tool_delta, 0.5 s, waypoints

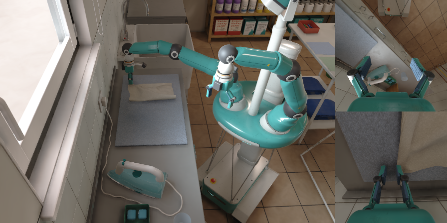R -233 1044 1389, -2 100 0, 5 0 -100, 24. L 229 755 860, 0 100 0, 74 0 -67, 96. Camera 1080, 1 69 72, 100 -1 0

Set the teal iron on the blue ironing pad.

R542504447501500500508 L500500500
